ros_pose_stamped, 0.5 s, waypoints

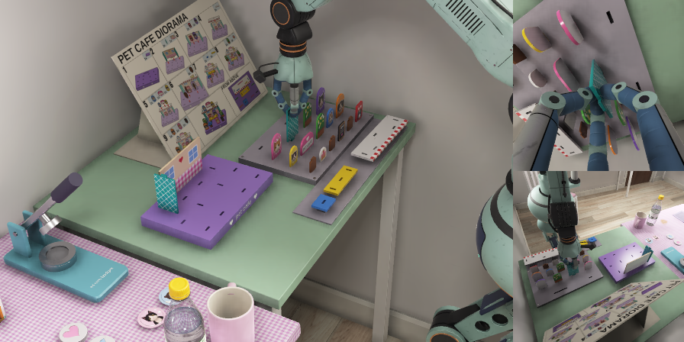R 511 -206 82, 1 0 -100, 38 -93 0, 0, tips 0 -7 145, 9 5 146, -5 2 145. Base. Camera 16 1254 981, 31 -76 -57, -93 -35 -4
pose: {position: {x: 0.5108, y: -0.2057, z: 0.0815}, orientation: {x: -0.981, y: -0.192, z: -0.003, w: 0.001}}
gripper: {position: 0.0000}
thumb: {thumb_x: 0.0000, thumb_y: -0.0069, thumb_z: 0.1454}
index: {index_x: 0.0090, index_y: 0.0053, index_z: 0.1458}
middle: {middle_x: -0.0054, middle_y: 0.0018, middle_z: 0.1452}
base: {forward: 0.0000, left: 0.0000, turn_left: 0.000}

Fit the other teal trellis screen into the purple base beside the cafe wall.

pose: {position: {x: 0.5301, y: -0.1894, z: 0.1300}, orientation: {x: -0.957, y: -0.290, z: -0.004, w: 0.001}}
gripper: {position: 0.0229}
thumb: {thumb_x: 0.0000, thumb_y: 0.0137, thumb_z: 0.1318}
index: {index_x: -0.0179, index_y: -0.0106, index_z: 0.1240}
middle: {middle_x: 0.0214, middle_y: -0.0121, middle_z: 0.1233}
